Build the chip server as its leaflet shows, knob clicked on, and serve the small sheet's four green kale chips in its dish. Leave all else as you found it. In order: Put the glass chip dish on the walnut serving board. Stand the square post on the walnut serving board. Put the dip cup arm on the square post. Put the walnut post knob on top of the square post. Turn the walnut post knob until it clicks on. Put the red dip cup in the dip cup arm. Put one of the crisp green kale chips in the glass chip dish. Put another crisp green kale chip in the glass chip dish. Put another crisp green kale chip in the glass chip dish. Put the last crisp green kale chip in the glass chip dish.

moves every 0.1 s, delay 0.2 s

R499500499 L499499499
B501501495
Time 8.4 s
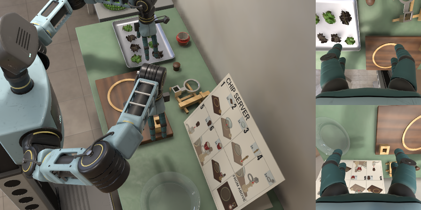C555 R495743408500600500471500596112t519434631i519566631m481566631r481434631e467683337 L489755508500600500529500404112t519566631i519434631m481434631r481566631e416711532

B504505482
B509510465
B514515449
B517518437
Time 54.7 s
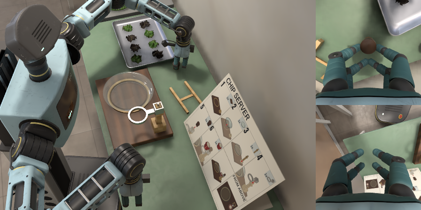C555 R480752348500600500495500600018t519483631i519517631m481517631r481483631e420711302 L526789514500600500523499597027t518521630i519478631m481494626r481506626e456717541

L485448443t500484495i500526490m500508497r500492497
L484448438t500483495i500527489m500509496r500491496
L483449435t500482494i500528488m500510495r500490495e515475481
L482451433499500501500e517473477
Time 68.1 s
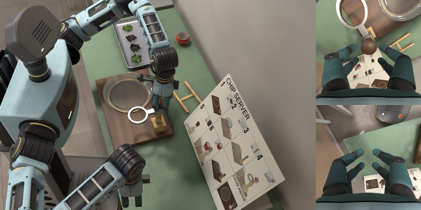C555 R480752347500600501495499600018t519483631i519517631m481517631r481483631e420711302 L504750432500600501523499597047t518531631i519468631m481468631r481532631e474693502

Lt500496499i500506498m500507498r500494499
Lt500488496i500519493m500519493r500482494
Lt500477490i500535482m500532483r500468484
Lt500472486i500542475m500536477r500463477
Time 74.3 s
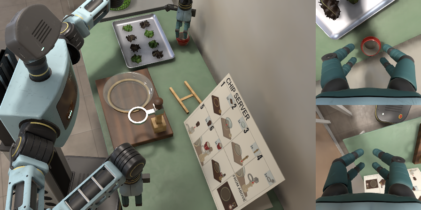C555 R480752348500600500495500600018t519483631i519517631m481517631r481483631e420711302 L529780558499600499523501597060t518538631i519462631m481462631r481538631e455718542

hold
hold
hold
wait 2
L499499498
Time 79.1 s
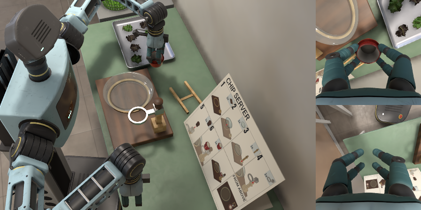C555 R480752348500600500495500600018t519483631i519517631m481517631r481483631e420711302 L496761494503600502522498597039t519527630i519472631m481473631r481526630e442713548

L475479418e543460460
L477480417e543459452
L479481416499500500500e542460445
L481482416
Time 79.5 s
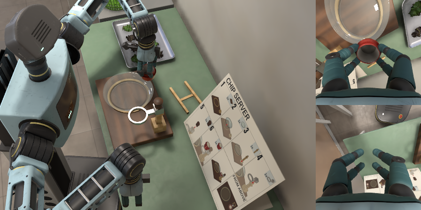C555 R480752348500600500495500600018t519483631i519517631m481517631r481483631e420711302 L489755472503600502522497597039t519527630i519472631m481473631r481526630e451704541

L483483415
L485485418
L487489424
L489494438
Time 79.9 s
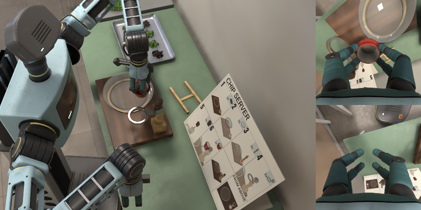C555 R480752347500600500495500600018t519483631i519517631m481517631r481483631e420711302 L483749444503600502522497597039t519527630i519472631m481473631r481526630e466690518

L492499453
L494501472
hold
hold
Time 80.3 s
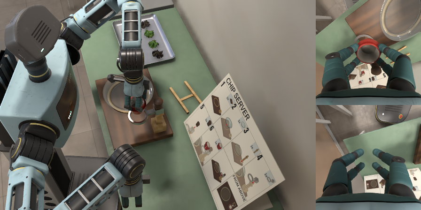C555 R480752347500600500495500600018t519483631i519517631m481517631r481483631e420711302 L481748429503600502522497597039t519527630i519472631m481473631r481526630e470687505

hold
L499500500
hold
hold
hold
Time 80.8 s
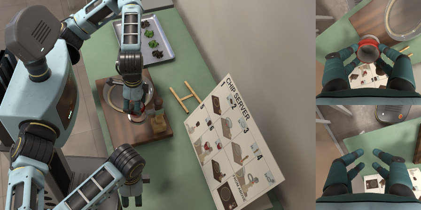C555 R480752347500600501495499600018t519483631i519517631m481517631r481483631e420711302 L480748426503600501522498597039t519527630i519472631m481473631r481526630e471687502

L499499501
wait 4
L499500502
L499500503
hold
hold
hold
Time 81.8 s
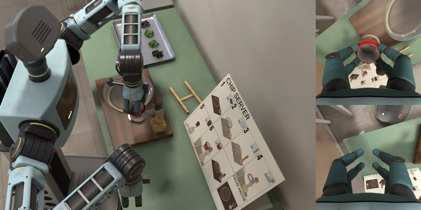C555 R480752347500600501495499600018t519483631i519517631m481517631r481483631e420711302 L480748426503600501522498597039t519527630i519472631m481473631r481526630e471687502

hold
L500505502501500499500
L502510502502500498500
L502515502
L501516502
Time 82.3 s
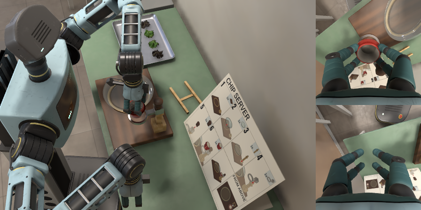C555 R480752347500600501495499600018t519483631i519517631m481517631r481483631e420711302 L481749427503600502522497597039t519527630i519472631m481473631r481526630e471687502

L500518502
L500519502
L499519502
L499517502
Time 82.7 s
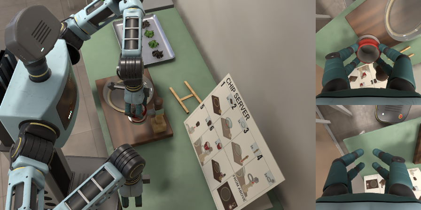C555 R480752347500600501495499600018t519483631i519517631m481517631r481483631e420711302 L481755427504600503522496597039t519527630i519472631m481473631r481526630e472689501

L499512501
hold
hold
hold
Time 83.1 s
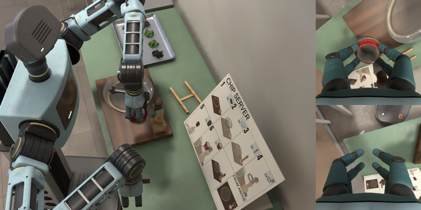C555 R480752347500600501495499600018t519483631i519517631m481517631r481483631e420711302 L482759427504600503522496597039t519527630i519472631m481473631r481526630e473690501

Lt499479494i500533487m500532487r500469487
Lt499486496i500524492m500523492r500478492
Lt499500500i500505499m500504499r500497499
Lt499510501i500491500m500490500r500511500
Lt500512501i500488500m500487500r500514500
Lt500512500i500487500m500485500r500514500
Lt500505500i500493500m500492500r500507500
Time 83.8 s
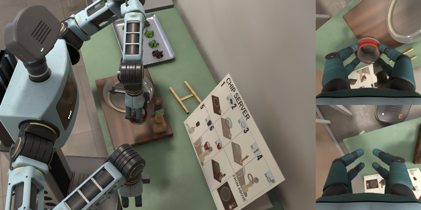C555 R480752347500600501495499600018t519483631i519517631m481517631r481483631e420711302 L482759427505600503522496597043t519530630i519471631m481472631r481528630e473690501

Lt500501500i500498500m500498500
Lr500499500
L499494501t500499500
L499489501
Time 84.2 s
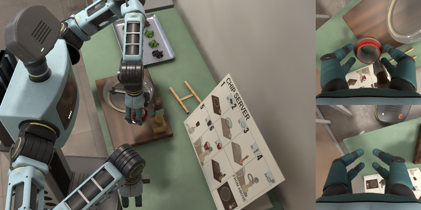C555 R480752347500600501495499600018t519483631i519517631m481517631r481483631e420711302 L482759427504600503522496597063t519540631i519460631m481460631r481540630e473690501

L498485501
L498485501
L498489501
hold
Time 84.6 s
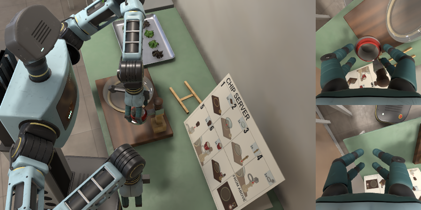C555 R480752347500600501495499600018t519483631i519517631m481517631r481483631e420711302 L481756427505600503522496597063t519540631i519460631m481461631r481539630e472689501

hold
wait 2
L500500500
L501500499500501499500 B499501501
L502500496 B498502503
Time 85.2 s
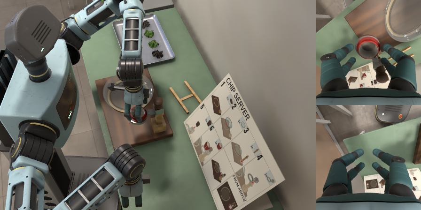C555 R480752347500600501495499600018t519483631i519517631m481517631r481483631e420711302 L481754427504600503522496597063t519540631i519460631m481461631r481539630e472689501

L503499494 B496504505
L503499491500501500500 B495506506
L505499488500502500500 B494507507
L506500485 B493508508
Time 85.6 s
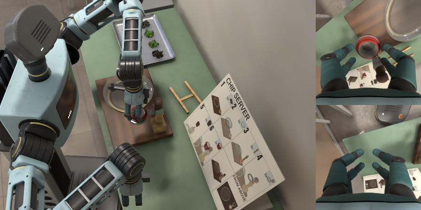C555 R480752349500600501494499600018t519483631i519517631m481517631r481483631e420711303 L481755427505600503522496597063t519540631i519460631m481461631r481539630e471689501

L509500482500503500500 B492508510
L509500479499503500500 B491509511
L510499477499503500500 B490510512
L511499475499504500500 B490512513
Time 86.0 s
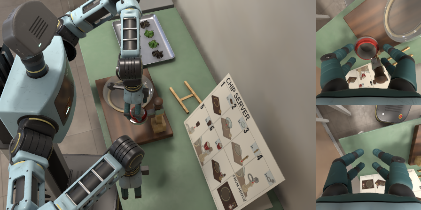C555 R479752354500600500492500600018t519483631i519517631m481517631r481483631e421711307 L481755428505600503522496597063t519540631i519460631m481461631r481539630e468689501

L512499474500504499500 B489512514
L513500473500504499500 B489512514
L513500472500504499500 B488512514
L513500470499504499500 B489513514
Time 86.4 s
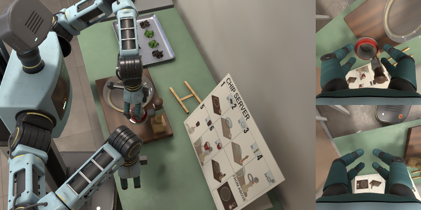C555 R478752363500600500487500599018t519483631i519517631m481517631r481483631e421711314 L481754428504600503522496597063t519540631i519460631m481461631r481539630e462691501

L513500471499504499500 B488513514
L513500472499504499500 B488513514
L513500472499504500500 B488512514
L512499472499504500500 B489512514
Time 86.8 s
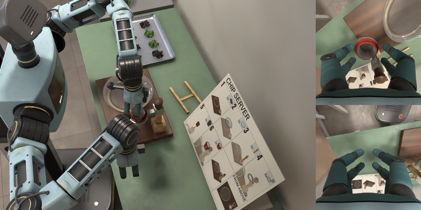C555 R476752372500600500483500599018t519483631i519517631m481517631r481483631e421711321 L481754428505600503522496597063t519540631i519460631m481461631r481539630e456693500

L512499473 B490511513
L512499475500503499500 B491511512
L510500477500503499500 B491510511
L509500478500503499500 B492509511
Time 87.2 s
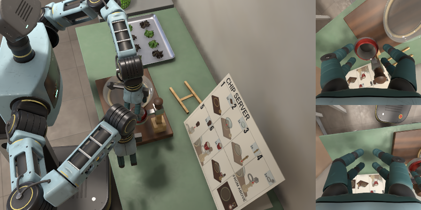C555 R474752379500600500480500598018t519483631i519517631m481517631r481483631e421711326 L481754428504600503522496597063t519540631i519460631m481461631r481539630e451695498

L507500481499503499500 B493508509
L507499483 B494507508
L506500486499502499500 B494506506
L505499489 B496504505
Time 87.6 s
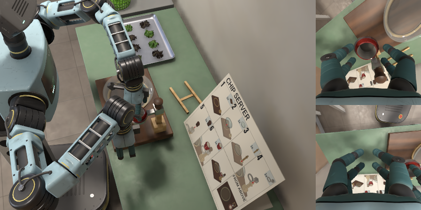C555 R472752386500600500477500597018t519483631i519517631m481517631r481483631e421711331 L481754428504600503522496597063t519540631i519460631m481461631r481539630e445698495

L503499493 B497503503
L501500495500501500500
L501500498
hold
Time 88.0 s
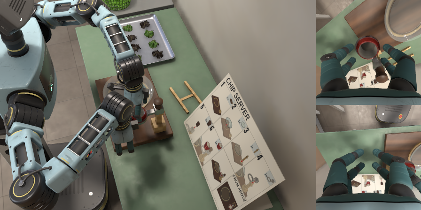C555 R471752389500600500476500597018t519483631i519517631m481517631r481483631e421711333 L481754427505600503522496597063t519540631i519460631m481461631r481539630e442700493

hold
hold
hold
L497491508t500501500i500499500m500499500r500501500
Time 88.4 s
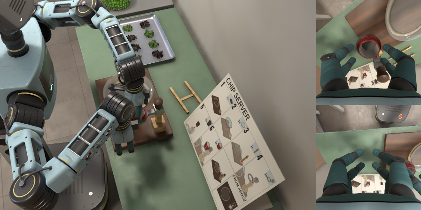C555 R471752389500600501476499597018t519483631i519517631m481517631r481483631e421711333 L482755426504600503523496597063t519540631i519460631m481461631r481539630e442700492

L497484518500500501500
L495483538501501504500
L493488558502501508500
L491498574502501510500
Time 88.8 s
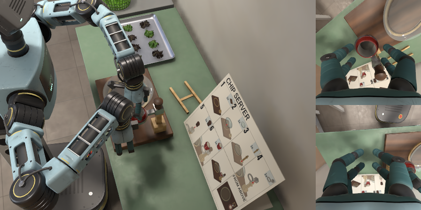C555 R471752389500600501476499597018t519483631i519517631m481517631r481483631e421711333 L481751430504600503523496597064t519540631i519460631m481460631r481540630e442698497

L490507583503501512500
L489515586503502513500
L489520586503502513500
L489524585503502513500
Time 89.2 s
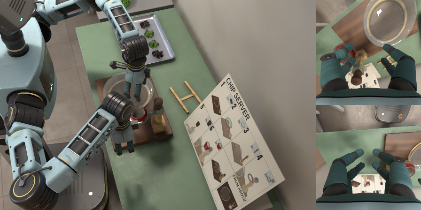C555 R471752389500600501476499597018t519483631i519517631m481517631r481483631e421711333 L479752453493600505525497597064t519540631i519460631m481460631r481540630e444697517

L489527585503502513500
L489529584503502513500
L489531584503502514500
L489532583503502514500
